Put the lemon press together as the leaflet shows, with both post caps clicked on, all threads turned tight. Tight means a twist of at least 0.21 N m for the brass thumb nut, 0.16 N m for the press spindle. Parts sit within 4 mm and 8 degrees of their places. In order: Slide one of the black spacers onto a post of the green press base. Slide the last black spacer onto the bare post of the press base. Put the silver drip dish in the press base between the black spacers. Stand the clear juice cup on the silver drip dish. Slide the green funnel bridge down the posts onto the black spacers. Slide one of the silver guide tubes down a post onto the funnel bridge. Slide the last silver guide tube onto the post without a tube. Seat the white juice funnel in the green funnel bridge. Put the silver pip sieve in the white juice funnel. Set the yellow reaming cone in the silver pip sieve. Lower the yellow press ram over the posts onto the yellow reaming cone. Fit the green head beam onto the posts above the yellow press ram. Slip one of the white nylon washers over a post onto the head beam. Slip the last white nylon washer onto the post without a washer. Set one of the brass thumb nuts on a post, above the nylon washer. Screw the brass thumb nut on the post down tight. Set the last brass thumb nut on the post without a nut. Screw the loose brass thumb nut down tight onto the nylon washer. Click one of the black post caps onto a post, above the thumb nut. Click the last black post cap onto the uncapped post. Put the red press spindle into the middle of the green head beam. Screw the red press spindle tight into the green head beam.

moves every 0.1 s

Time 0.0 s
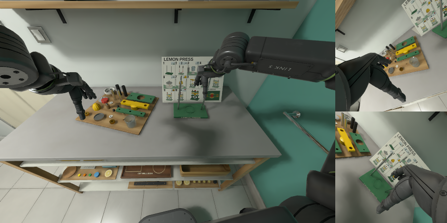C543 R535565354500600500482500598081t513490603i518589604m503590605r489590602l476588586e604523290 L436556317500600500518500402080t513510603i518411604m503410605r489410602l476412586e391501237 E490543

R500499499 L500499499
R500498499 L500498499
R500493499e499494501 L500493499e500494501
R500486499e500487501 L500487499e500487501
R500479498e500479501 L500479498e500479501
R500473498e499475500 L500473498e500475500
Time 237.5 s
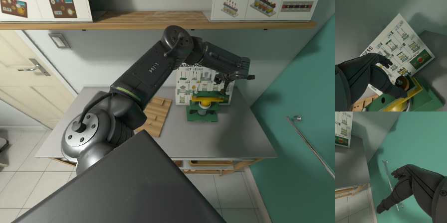C552 R624562266500600500575500567081t513490603i518589604m503590605r489590602l476588586e605520174 L575605379500600501496501400074t516506604i520419605m505420605r492466555l482467550e502537341 E548552

L505500485i500510500m500511501
L517500469t499497501i500512500m500513501
L516499472i500512500m500512500
Li500512500m500512500
L500499495i500512500m500511500
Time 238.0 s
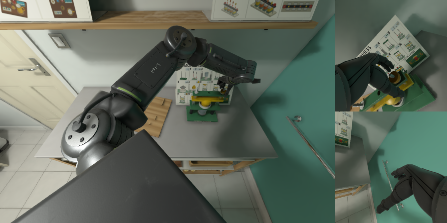C552 R624563266500600500575500567081t513490603i518589604m503590605r489590602l476588586e605520174 L579605371500600500496500400054t513503605i520435605m505436605r492466555l482467550e505537339 E548552

Lt500494501i500500499m500501500
Lt500499500i500501500m500502500
Lt500495500i500503500m500502500
Lt500491499i500504500
Lt500490500i500504500
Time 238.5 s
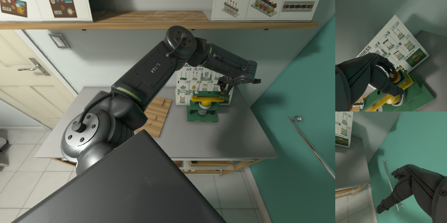C552 R624563266500600500575500567081t513490603i518589604m503590605r489590602l476588586e605520174 L579605371500600500496500400042t513497605i520442605m505443606r492466555l482467550e505537339 E548552

Lt500490500
Lt500488500
Lt500488500
Lt500498500i500502500m500503499
L499499499500501500500t500495499i499505499m500506498r500500499l500500499
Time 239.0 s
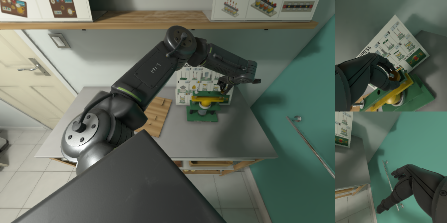C552 R624563266500600500575500567081t513490603i518589604m503590605r489590602l476588586e605520174 L579605371500600500496500400026t513482605i520443605m505443606r492466555l482467550e505537339 E548552

L499499499500509500500t501485496i499510497m500511496r500500497l500500498e496496501
L499499499500518500500t502482494i498511496m499511495l501500498
L499499499500525499500t502480493i498512496m499512494l501499498
L499498499500527499500r500500498l501499498
L499498499500528499500t500478493i499512496m500512495r500500498
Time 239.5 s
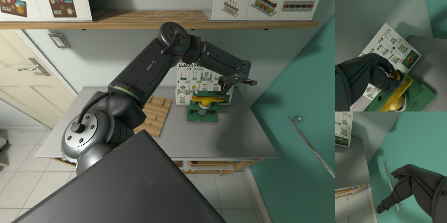C552 R624562266500600500575500567081t513490603i518589604m503590605r489590602l476588586e605520174 L579605371500600500471500404021t515480604i519446605m504446604r492466552l482466547e500535341 E548552

L499498499500528500500t500474491i499517495m500516494r500500498l500500498
L499498499500528500500t500472489i498518494m500517493r500500498l500500498
L499498498500528500500t500469488m500518493r500500498e485502506
L499499498500528500500t501466485i497518493m500519491r500499498l500500498
L498499498500528500500
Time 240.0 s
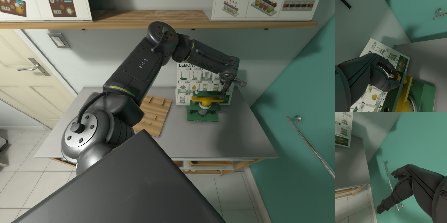C552 R624562266500600500575500567081t513490603i518589604m503590605r489590602l476588586e605520173 L579605371500600500433500426020t514480604i520448605m504447605r492466549l482466544e492536344 E548552

L498499498499528499500t501466485r500499499l500499499
L497499500499528499500i495516493m504518490r500499499l500499499
L498498500499528499500
L498498500500528500500t499468486i495517493m504519490
L498499499500528500500
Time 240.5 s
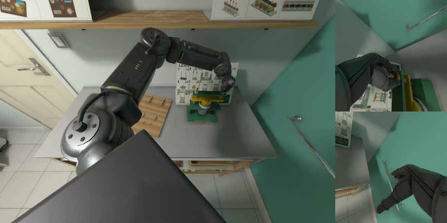C552 R624562266500600500575500567081t513490603i518589604m503590605r489590602l476588586e605520174 L579605370500600500410500457019t515480604i520448605m503448605r492465547l482465543e486540347 E548552

L498499499500528500500
L498499499499528500500e504518500
L497499500499528500500
L497499500500528500500
L497499500500528500500t497467485m499518490r499499499
